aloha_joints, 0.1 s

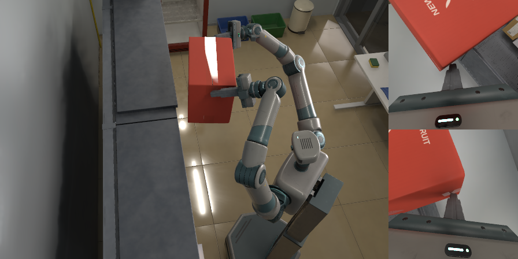R joints 125 39 -80 67 -28 38 -98, 706 -125 1864, 44 88 15, 34 -32 89, 0. L joints 164 18 -96 80 -89 106 -44, 498 145 1868, 85 32 -42, -50 23 -83, 0. Torso joints 892. Camera 41 938 2930, 32 -46 -82, -81 -59 1
[2.865, 0.318, -1.671, 1.391, -1.555, 1.844, -0.770, 0.00, 2.175, 0.674, -1.397, 1.178, -0.495, 0.667, -1.711, 0.00, 0.892]

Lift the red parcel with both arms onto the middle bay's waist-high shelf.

[2.852, 0.331, -1.658, 1.435, -1.559, 1.805, -0.744, 0.00, 2.158, 0.670, -1.373, 1.210, -0.476, 0.662, -1.725, 0.00, 0.867]
